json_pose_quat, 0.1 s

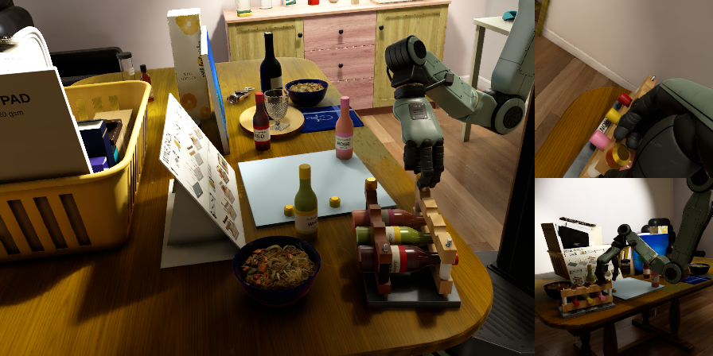R 523 65 152, -1 0 -100, 45 89 -1, 38, tips 19 28 149, 30 85 150, 8 85 149, -14 48 80. Base. Camera 1233 747 666, -39 -79 -47, -88 47 -6
{"arm": {"position": [0.523, 0.065, 0.152], "rotation": [0.005, -0.234, -0.972, 0.001], "gripper": 0.038, "thumb": [0.019, 0.028, 0.149], "index": [0.030, 0.085, 0.150], "middle": [0.008, 0.085, 0.149], "ring": [-0.014, 0.048, 0.080]}, "base": [0.000, 0.000, 0.000]}

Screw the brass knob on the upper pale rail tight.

{"arm": {"position": [0.523, 0.065, 0.151], "rotation": [0.006, -0.233, -0.972, 0.002], "gripper": 0.036, "thumb": [0.019, 0.028, 0.148], "index": [0.030, 0.082, 0.149], "middle": [0.008, 0.084, 0.149]}}
